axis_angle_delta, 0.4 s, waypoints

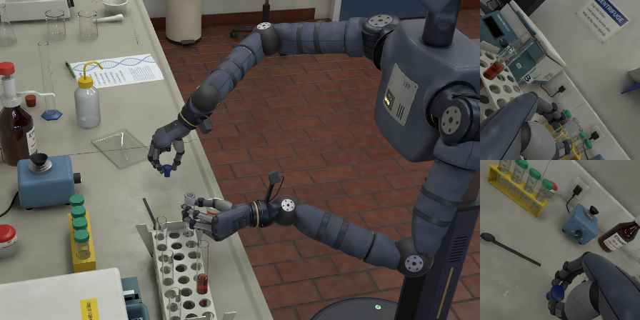R 662 -198 966, 1 0 -100, 100 -5 1, 18, tips 15 29 124, 24 62 125, 6 63 125, -10 40 59, -21 39 54. L 662 99 1055, 77 -64 -1, -64 -77 2, 17, tips 16 -29 124, 24 -60 126, 7 -61 125, -10 -43 56, -22 -41 51. Camera 931 1337 2054, -24 -79 -56, -96 26 5

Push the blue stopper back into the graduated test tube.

right position: 0.0 2.4 8.9; rotation: -0.23 -0.47 0.85 5.9; gripper: 0.3; thumb: 0.2 2.3 -0.8; index: -0.2 -1.1 -0.4; middle: -0.1 -1.2 -0.5; ring: 0.0 0.1 -0.2; little: 0.0 0.1 -0.2
left position: 0.0 0.0 -0.1; rotation: 0.22 0.97 -0.07 0.1; gripper: 0.2; thumb: 0.1 -1.6 -0.4; index: -0.2 0.9 -0.3; middle: -0.1 0.6 -0.3; ring: 0.0 0.0 0.0; little: 0.1 0.0 0.0
